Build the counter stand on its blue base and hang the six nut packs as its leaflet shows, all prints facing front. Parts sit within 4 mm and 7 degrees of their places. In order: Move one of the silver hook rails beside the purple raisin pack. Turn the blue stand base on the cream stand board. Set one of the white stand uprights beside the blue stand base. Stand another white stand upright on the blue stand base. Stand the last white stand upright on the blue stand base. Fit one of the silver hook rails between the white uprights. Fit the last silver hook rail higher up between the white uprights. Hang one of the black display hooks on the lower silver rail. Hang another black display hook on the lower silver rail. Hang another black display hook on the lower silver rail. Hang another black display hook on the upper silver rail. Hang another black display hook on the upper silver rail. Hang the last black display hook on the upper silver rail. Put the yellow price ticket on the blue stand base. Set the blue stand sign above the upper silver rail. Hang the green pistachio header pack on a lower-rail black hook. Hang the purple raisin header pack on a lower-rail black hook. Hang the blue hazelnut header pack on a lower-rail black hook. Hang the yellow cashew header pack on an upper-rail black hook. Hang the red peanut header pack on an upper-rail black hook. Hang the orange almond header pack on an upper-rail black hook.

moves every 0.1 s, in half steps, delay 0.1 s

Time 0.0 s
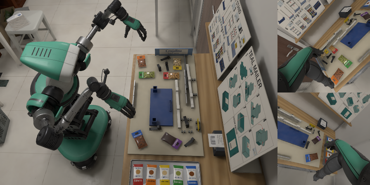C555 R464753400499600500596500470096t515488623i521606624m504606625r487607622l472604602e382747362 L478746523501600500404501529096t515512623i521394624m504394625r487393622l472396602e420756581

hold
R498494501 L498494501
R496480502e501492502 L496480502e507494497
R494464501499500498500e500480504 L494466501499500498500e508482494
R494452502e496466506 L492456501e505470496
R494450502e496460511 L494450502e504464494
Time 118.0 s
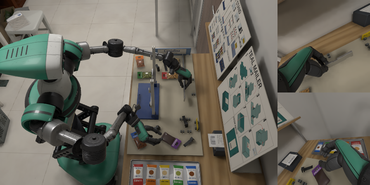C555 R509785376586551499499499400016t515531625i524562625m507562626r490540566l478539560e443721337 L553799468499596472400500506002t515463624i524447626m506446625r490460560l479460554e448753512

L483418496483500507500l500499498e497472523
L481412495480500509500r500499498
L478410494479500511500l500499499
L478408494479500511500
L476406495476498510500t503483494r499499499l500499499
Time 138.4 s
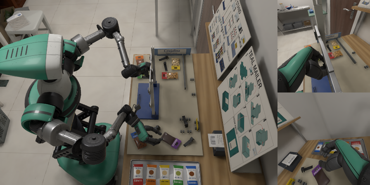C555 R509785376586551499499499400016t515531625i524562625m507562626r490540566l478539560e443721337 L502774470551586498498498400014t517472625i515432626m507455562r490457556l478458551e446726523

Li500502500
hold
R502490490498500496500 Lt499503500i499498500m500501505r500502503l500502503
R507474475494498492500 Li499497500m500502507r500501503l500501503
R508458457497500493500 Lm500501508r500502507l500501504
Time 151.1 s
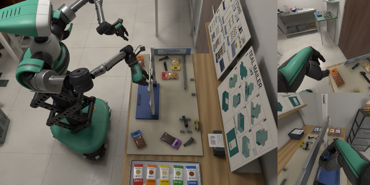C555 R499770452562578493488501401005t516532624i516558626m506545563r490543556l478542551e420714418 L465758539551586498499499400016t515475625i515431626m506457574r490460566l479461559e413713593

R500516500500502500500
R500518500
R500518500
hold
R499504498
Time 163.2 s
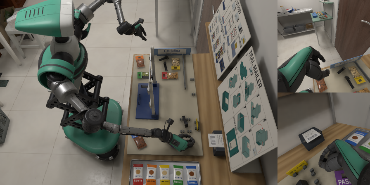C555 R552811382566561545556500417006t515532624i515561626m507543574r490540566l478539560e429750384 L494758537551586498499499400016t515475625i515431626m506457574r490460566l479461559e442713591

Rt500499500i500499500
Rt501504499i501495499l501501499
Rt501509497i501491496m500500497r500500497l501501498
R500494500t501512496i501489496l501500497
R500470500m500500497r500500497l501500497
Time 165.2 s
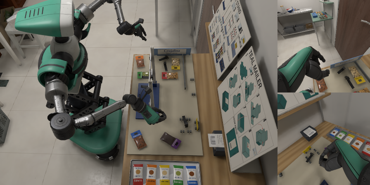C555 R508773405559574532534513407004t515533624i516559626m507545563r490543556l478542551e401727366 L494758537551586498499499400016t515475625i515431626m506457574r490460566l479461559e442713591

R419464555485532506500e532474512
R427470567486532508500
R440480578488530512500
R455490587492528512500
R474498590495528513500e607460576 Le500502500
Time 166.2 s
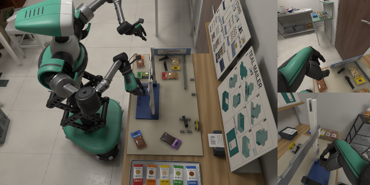C555 R491768435552585496492500400004t515533624i516559626m507545563r490543556l478542551e434710390 L494759537551586498499498400016t515475625i515431626m506457574r490460566l479461559e442713591

hold
R498498501
R501502502
R513500501496506502500e510488518
R524500500494512502500e517474534
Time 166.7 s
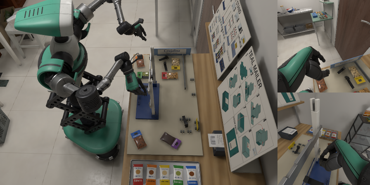C555 R491768435552585496492500400004t515533624i516559626m507545563r490543556l478542551e435709391 L494758537551586498499499400016t515475625i515431626m506457574r490460566l479461559e442713591

R530500500496510502500e514474533
R530500498t502510497e507474525
R518506496
R506510498
R500512500
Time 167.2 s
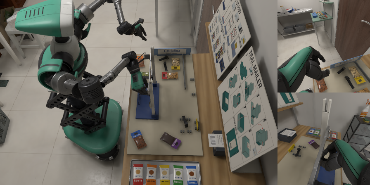C555 R498769435551586491486498401004t516533624i516559626m507545563r490543556l478542551e437705397 L494758537551586498499499400016t515475625i515431626m506457574r490460566l479461559e442713591

R500512500
R500512500
R498514501
R498518501
R500518500
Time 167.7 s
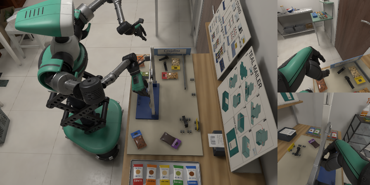C555 R498773435551586491486498401004t516533624i516559626m507545563r490543556l478542551e438707397 L494758537551586498499498400016t515475625i515431626m506457574r490460566l479461559e442713591

R500512500
hold
hold
hold
hold
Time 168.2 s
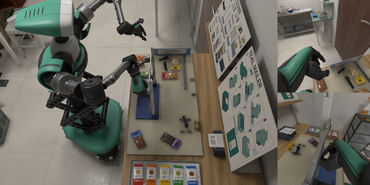C555 R498774435551586491486498401004t516533624i516559626m507545563r490543556l478542551e438707397 L494758537551586498499498400016t515475625i515431626m506457574r490460566l479461559e442713591

Rt500507498i501491497
Rt500502499i500497499
R500502500t500499500i500501500
Rt500499500i500501500
Rt500498500i500502500
Rt500497500i500502500
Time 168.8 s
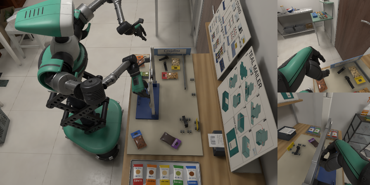C555 R498774435551586491486498401006t517532624i516561626m507545563r490543556l478542551e438707397 L494758537551586498499498400016t515475625i515431626m506457574r490460566l479461559e442713591

Rt500497500i500503500
Rt500497500
Rt499497501i499503500
R500500500t499497501
R501500502t499497501
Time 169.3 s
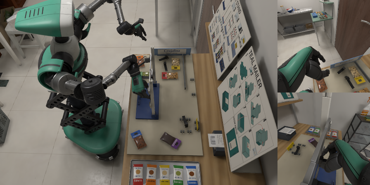C555 R498774435551586491486498401010t517530624i515565626m507545563r490543556l478542551e438707397 L494758537551586498499499400016t515475625i515431626m506457574r490460566l479461559e442713591

Rt498497500i500499500
R502500504t498497500
R501500506
R501500506
hold
hold
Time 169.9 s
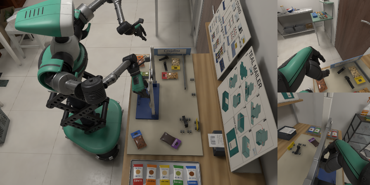C555 R498774436551586491486498401011t516528624i515564626m507545563r490543556l478542551e439707398 L494758537551586498499499400016t515475625i515431626m506457574r490460566l479461559e442713591

hold
Rt498493501i500505500m500498503r500499502l500499501 L509508496504510505500t500501500i500500499e499492498
Rt498492501i500506500m500499507r500498506l501498505 L519516494508520509500e499484494
Rt498492501i500504500m500500505r500498504l500498504 L525520491511526510500e501488493
R499500498t497492501m499500506r500499507l501498506 L526522489512530512500e502492495
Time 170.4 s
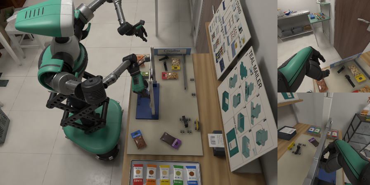C555 R498774436551586491486498401017t516524624i515569626m507543567r490542559l478540554e439707398 L496761536547588497489502401017t515476625i515431625m506457574r490460566l479461559e442711590

R498500496m499500505r500499505 L526526491513532514500
R496496495t497496500m500500502r500499505l501500504 L528524490513532514500
R484476498i500499500m500500502r500500502l500500502 L530526489513532514500
R472454501t499501500m500500502r500500501l500500501 L528524488513532514500
R470450500499500498500t501505500e478464494 L526522489512532512500
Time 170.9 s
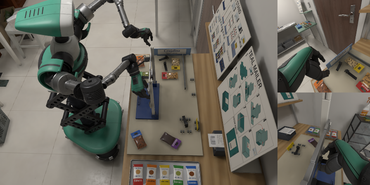C555 R495769436551586491486498401022t513519625i516569626m506543573r490540566l479539559e436705396 L504769533532595497456511411017t515476625i515431625m506457574r490460566l479461559e444711588

R471464498497500499500t502506500e478458501 L526524489512532512500
R467486484494500501500e479474492 L528526488513532514500
R464510468492498501500 L530526489513532514500
R460534448492500501500 L529526487512532512500
R456546434492502501500t500501500 L527524486512532512500
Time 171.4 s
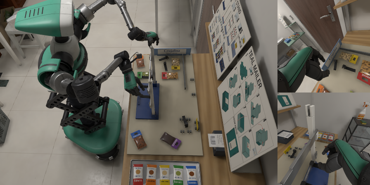C555 R486767431551585488487493401017t515524625i516569626m506543574r490540566l479539559e430701391 L511775530519598500432514428017t515476625i515431625m506457574r490460566l479461559e446713585

R456552428496502502500 L527524486513532514500
R457554427503502501500 L528524488513532514500
R461550430507502501500 L528524488512532512500
R462542433506502499500e429558433 L528526488512532512500
R466532443506500499500e426568441 L528526488513532514500
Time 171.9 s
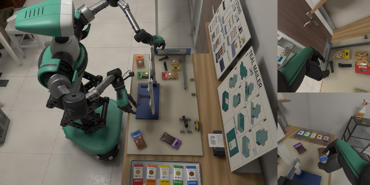C555 R474782409550586488485495401016t515525625i516569626m506543574r490540566l479539559e415712374 L519783526507599509411510456017t515476625i515431625m506457574r490460566l479461559e449715581

R472526455506500498500e433558455 L528528488513532514500
R485514476e458532474 L528534488512532512500
R495504493500500500500 L525544491510530513500
L520548496508522509500
L511550500504514505500
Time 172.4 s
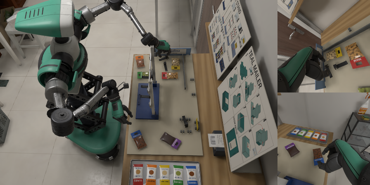C555 R470785403551586491486498401016t515525625i516569626m506543574r490540566l479539559e405720368 L525792524498598519402502481017t515476625i515431625m506457574r490460566l479461559e453720576

L504532500503508501500
hold
hold
hold
R500500500
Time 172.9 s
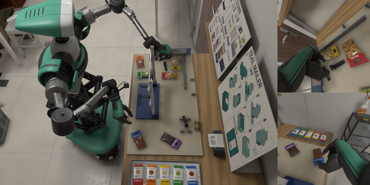C555 R470785403551585490486497401016t515525625i516569626m506543574r490540566l479539559e406720368 L526798524498598521401501486017t515476625i515431625m506457574r490460566l479461559e453722575

hold
L498512501
L499536503501498502500e506512489
L497552503501496502500e507518486
L497548503
L499534503
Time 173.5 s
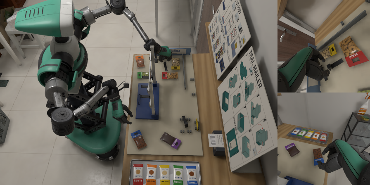C555 R470785403551585490486497401016t515525625i516569626m506543574r490540566l479539559e406720368 L526806524497598521401500484017t515476625i515431625m506457574r490460566l479461559e454726573

L501514502
hold
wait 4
L500498500
hold
hold
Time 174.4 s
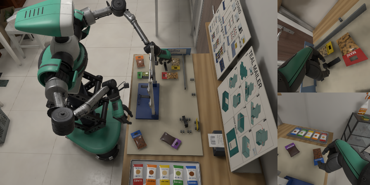C555 R470785403551586490486497401016t515525625i516569626m506543574r490540566l479539559e406720368 L526809525497598521401500484017t515476625i515431625m506457574r490460566l479461559e455727573

L500498500
hold
Lt500496500i500501501
Lt500494500i500503501
Lt500494500i500504500
Lt500494500i500507500
Lt500495500i500506500
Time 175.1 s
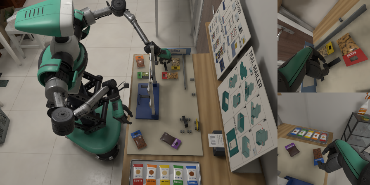C555 R470785403551586490486497401016t515525625i516569626m506543574r490540566l479539559e406720368 L526809525497598521401500484009t515470625i516435626m506457574r490460566l479461559e455727573

Lt500495500i500506500
Lt500495500i501507500
Lt500497499i500504499
Lt500493497i501508497m500500498r500500499l500500499
Lt501488495i502512495m501500497r500500497l501500497
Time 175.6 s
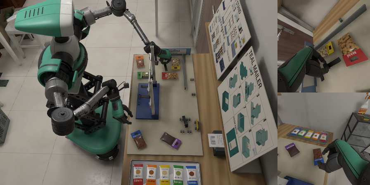C555 R470785403551586490486497401016t515525625i516569626m506543574r490540566l479539559e406720368 L526809525497598521401500484004t515467625i516440626m506456573r490460565l479461559e455727573

L500496500t501487496
L500472500m500500497r500500497l501499497
L499446498m500500497r500500497l501500497
L495446498500502500500i501512496m500500497l500500498
L487458495500506500500m500500497r500500497l500500498e492476512
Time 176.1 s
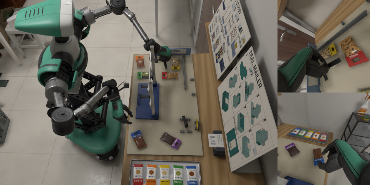C555 R470785403551585490486497401016t515525625i516569626m506543574r490540566l479539559e406720368 L525799524497598521401501486003t515466624i516440625m507456569r490460561l479461554e453723575

L469462485498516501500e487474521
L453458477494524502500m500500497r500499497l500499498e479472533
L442454471493530503500
L434452468493534505500m500500497r500499498l500499498
L431452467493536505500
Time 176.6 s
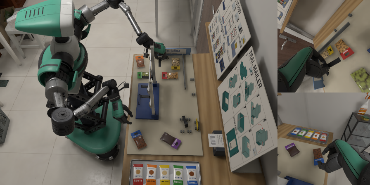C555 R470785403551585490486497401016t515525625i516569626m506543574r490540566l479539559e406720368 L513789518500598518400499508003t515466624i516440625m507456565r490459558l479460552e448716584

L430452465493536505500
L432454464493536505500m500499498r499499499l500499499e473482529
L434454463493536505500e475480524
L436454463493534503500e478486520
L439454461493534503500r500498499e481488517
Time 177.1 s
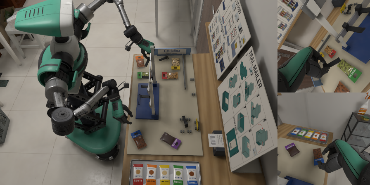C555 R470785403551585490486497401016t515525625i516569626m506543574r490540566l479539559e406720368 L494776508502599512409497541004t515466624i516440625m507455563r490458556l478458551e441712592

L447454458493536505500e487488510
L451454454493536505500e494486501
L457454451495536504500
L463452446494536502500
L474456439493536503500
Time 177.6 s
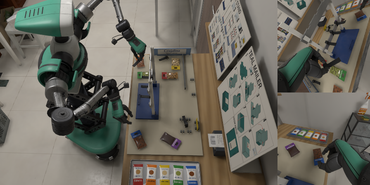C555 R470785403551585490486497401016t515525625i516569626m506543574r490540566l479539559e406719368 L481764495503600506428498569004t515466624i516440625m507455563r490457556l478458550e439708592

L485456435493536503500
L493456433495534504500
L499456433495534504500
L504454435496536506500e529496450
L508454438496536506500e529498446
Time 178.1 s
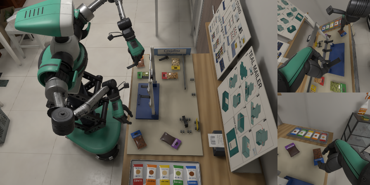C555 R470785403551585490486497401016t515525625i516569626m506543574r490540566l479539559e406720368 L479751477499600502455498589004t515466624i516440625m507455563r490457556l478458550e447706580

L509454441494534507500e530506443
L513454444495534509500e529508437
L519456448498534510500
L523454448498534510500
L530456448498534510500
